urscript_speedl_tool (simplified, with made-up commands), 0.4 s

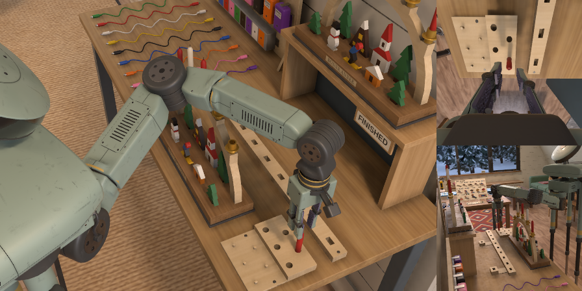R 194 880 677, 0 100 0, 90 0 43, 29. Base. Camera 1004, 0 69 72, 100 -1 0

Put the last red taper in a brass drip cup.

speedl(in_tool([0.002, 0.001, 0.063, 0.00, 0.00, 0.02]), a=5)
rq_move(214)
set_base([0.000, 0.000, 0.000])
